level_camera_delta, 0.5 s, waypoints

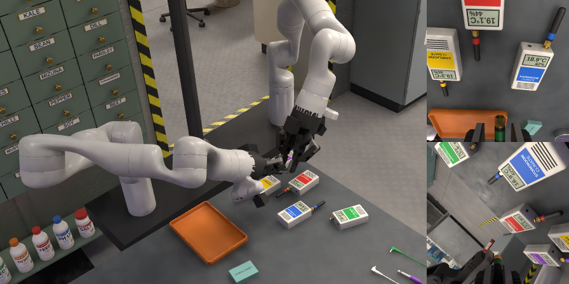R 78 823 964, 62 58 53, -77 58 27, 8. L 109 828 993, -41 85 -35, 65 0 -76, 24. Camera 971, -6 60 80, 100 10 0

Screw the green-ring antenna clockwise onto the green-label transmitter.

R487488490494494494493 L511503508500501499540
